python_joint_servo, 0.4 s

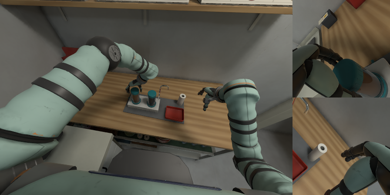R joints 21 29 -2 133 79 -140 80, 414 -251 254, 0 0 -100, 100 0 0, 81, tips 13 -10 103, 18 89 104, 3 90 105. L joints 108 9 -143 61 153 -88 172, 522 133 166, 0 0 -100, 11 -99 0, 71, tips 14 2 104, 18 -82 106, 3 -80 106. Torso joints 344. Base. Head 6 50. Camera 89 7 667, 61 7 -79, 10 -99 -1
right.servo_j([0.365, 0.499, -0.041, 2.316, 1.377, -2.452, 1.404])
right.gripper.move(0.081)
right.move_thumb(0.013, -0.010, 0.103)
right.move_index(0.018, 0.089, 0.104)
right.move_middle(0.003, 0.090, 0.105)
left.servo_j([1.893, 0.155, -2.492, 1.063, 2.675, -1.531, 3.010])
left.gripper.move(0.071)
left.move_thumb(0.014, 0.002, 0.104)
left.move_index(0.018, -0.082, 0.106)
left.move_middle(0.003, -0.080, 0.106)
torso.move(0.344)
base.move(0.000, 0.000, 0.000)
head.move(0.104, 0.873)

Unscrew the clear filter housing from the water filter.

right.servo_j([0.363, 0.498, -0.042, 2.317, 1.374, -2.450, 1.403])
left.servo_j([1.937, 0.311, -2.368, 1.412, 2.073, -1.272, 2.827])
left.gripper.move(0.069)
left.move_thumb(0.013, 0.002, 0.104)
left.move_index(0.018, -0.080, 0.105)
left.move_middle(0.003, -0.079, 0.106)
base.move(0.000, 0.000, 0.001)
